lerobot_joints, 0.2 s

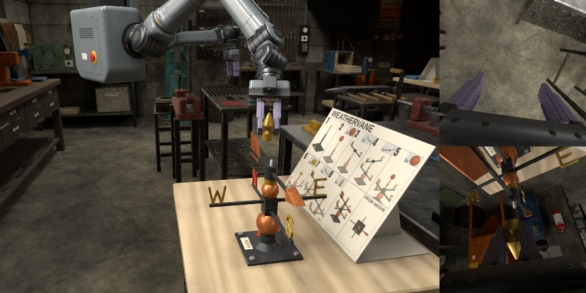R joints -19 132 -77 88 -31 10 -136, -45 -888 286, -56 -51 -66, 67 -74 0, 25. L joints 85 -19 11 14 -57 -101 -131, 662 -28 295, 3 -7 -100, -42 -91 5, 94. Torso joints 483. Base. Camera -629 -1384 480, 63 71 -30, 75 -66 1
{"right_j1.pos": -19.1, "right_j2.pos": 131.8, "right_j3.pos": -77.4, "right_j4.pos": 88.4, "right_j5.pos": -31.3, "right_j6.pos": 10.5, "right_j7.pos": -136.1, "right_grip.pos": 27, "left_j1.pos": 85.2, "left_j2.pos": -18.8, "left_j3.pos": 11.4, "left_j4.pos": 13.6, "left_j5.pos": -57.2, "left_j6.pos": -101.5, "left_j7.pos": -130.8, "left_grip.pos": 100, "t1.pos": 482.6, "forward.pos": 0.0, "left.pos": 0.0, "turn_left.pos": 0.0}

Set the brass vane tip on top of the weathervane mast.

{"right_j1.pos": -20.1, "right_j2.pos": 129.5, "right_j3.pos": -79.0, "right_j4.pos": 89.0, "right_j5.pos": -28.1, "right_j6.pos": 1.7, "right_j7.pos": -137.6, "right_grip.pos": 0, "left_j1.pos": 85.2, "left_j2.pos": -18.8, "left_j3.pos": 11.4, "left_j4.pos": 13.6, "left_j5.pos": -57.1, "left_j6.pos": -101.4, "left_j7.pos": -130.9, "left_grip.pos": 100, "t1.pos": 482.7, "forward.pos": -0.1, "left.pos": -0.1, "turn_left.pos": 0.0}
